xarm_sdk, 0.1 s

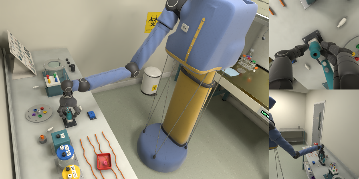R 924 -198 77, 1 -2 -100, 76 -65 2, 40, tips 0 -32 177, 15 30 178, -15 31 178. Base. Camera 1231 767 1137, -52 -58 -62, -81 57 14
arm.set_servo_cartesian([924.2, -198.4, 76.6, 178.8, 0.4, 49.5])
arm.set_gripper_position(222)
arm.move_thumb(0.0, -31.9, 176.7)
arm.move_index(15.2, 30.2, 178.2)
arm.move_middle(-15.2, 30.5, 178.0)
base.move(0.0, 0.0, 0.0)

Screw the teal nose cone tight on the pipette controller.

arm.set_servo_cartesian([923.1, -199.9, 76.9, 179.0, -0.1, 76.5])
arm.set_gripper_position(223)
arm.move_thumb(0.0, -31.1, 176.0)
arm.move_index(15.2, 30.6, 178.3)
arm.move_middle(-15.2, 30.9, 178.1)
base.move(0.1, 0.0, 0.0)
